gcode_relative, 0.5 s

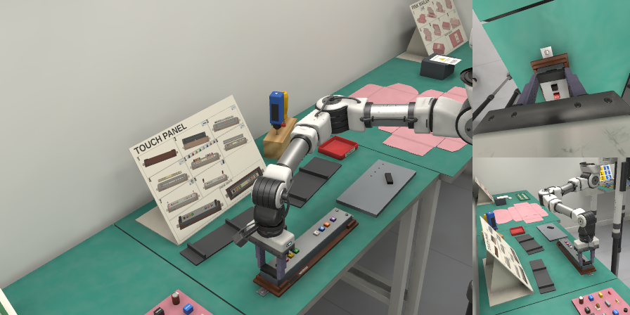R 511 468 54, 0 1 -100, 100 -1 0, 51. Base. Camera -88 1146 919, 61 -60 -52, -73 -69 -6

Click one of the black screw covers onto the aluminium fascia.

G91 G1 X-0.1 Y-0.1 Z-1.4 A0.0 B0.2 C0.0 S61.4
